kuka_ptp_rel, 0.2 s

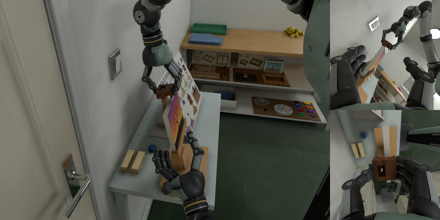R joints 118 -1 -124 74 -70 48 -19, 543 -9 351, -21 -1 -98, -98 1 21, 46, tips 0 -32 145, 23 32 147, 0 32 147, -23 32 147. L joints -9 41 -17 96 -18 56 170, 477 169 267, 44 -80 41, -71 -3 70, 90, tips 0 55 145, 23 -53 147, 0 -53 147, -23 -52 147. Torso joints 858. Base. Camera 409 691 727, 16 -83 -54, -98 -19 0

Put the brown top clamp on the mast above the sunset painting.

R: PTP_REL {A1 -0.64, A2 0.38, A3 0.31, A4 0.70, A5 0.36, A6 -1.00, A7 0.62}
R: GRIP(31.3)
L: GRIP(90.5)
